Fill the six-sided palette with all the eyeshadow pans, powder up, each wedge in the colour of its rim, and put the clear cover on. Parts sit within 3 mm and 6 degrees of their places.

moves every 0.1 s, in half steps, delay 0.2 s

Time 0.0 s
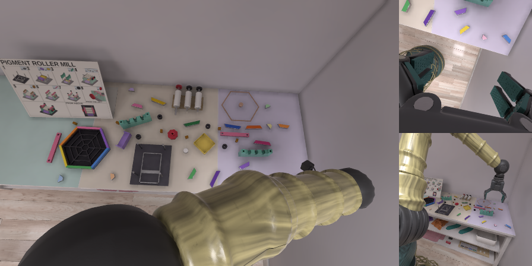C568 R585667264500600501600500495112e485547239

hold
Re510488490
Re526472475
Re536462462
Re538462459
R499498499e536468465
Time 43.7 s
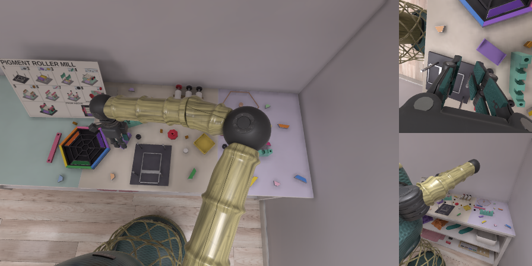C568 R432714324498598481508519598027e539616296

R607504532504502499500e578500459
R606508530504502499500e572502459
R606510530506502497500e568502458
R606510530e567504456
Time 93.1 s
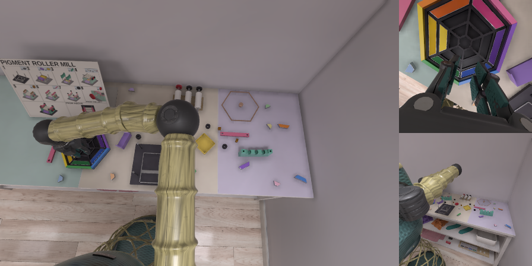C568 R384727315500600501595500530032e500625308

R609478479499518499500e603470476
R610478481499518499500e606470471
R608480481499520499500e603478468
R606480482499520499500e603476462
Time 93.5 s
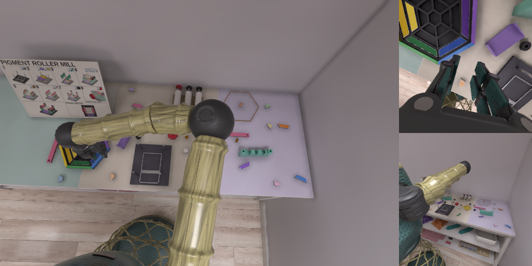C568 R407721310499600501599500517032e522619303

R608482481499518499500e601478457
R609484479499518499500e603480451
R609484479499520499500e603482445
R610486481497520500500e602486438
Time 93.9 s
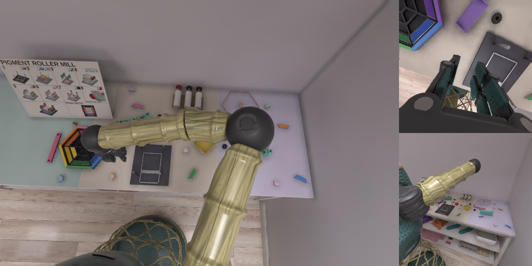C568 R430717306499600501600500503032e544614293

R608488481497518500500e598488434
R610490481499518499500e598492428
R609494479499518499500e597500424
R608498481499520499500e592502420
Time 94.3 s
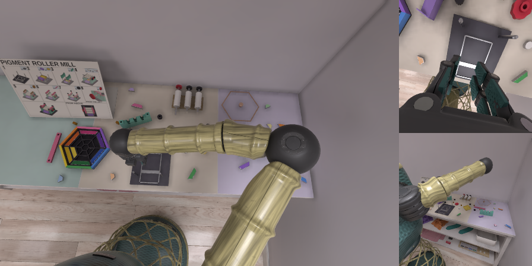C568 R454714302499600501599501489032e566612279

R608502481499520499500e588506416
R608508481499518499500e582510413
R606516482500518497500e577516413
R599528483500518497500e568524418
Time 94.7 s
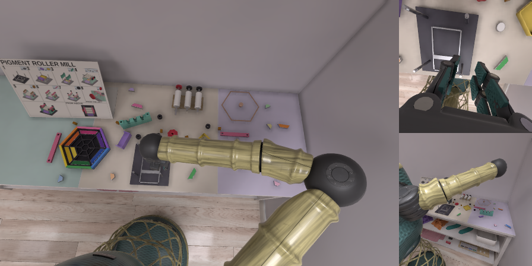C568 R477714298499600500597501475032e586613260

R589540485499518499500e557530427
R574552486499516499500e543534444
R554558489500514500500e530534462
R533560493500512500500e517530483
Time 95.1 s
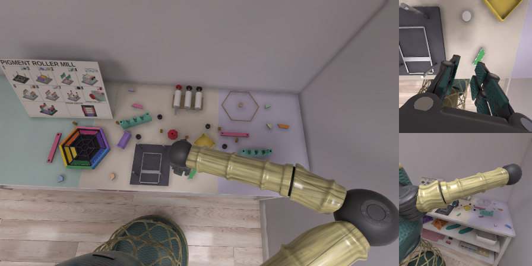C568 R498721294499600500592501462032e599619244

R517558497500512497500e507530501
R506550500500510497500
R501542499500506500500
R500530500500504500500
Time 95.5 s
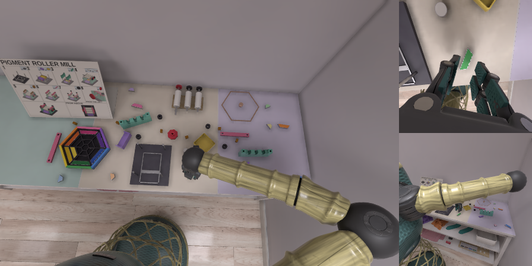C568 R505734293500600500589500454032e601626243

R500520500500504500500
R499510501
hold
hold
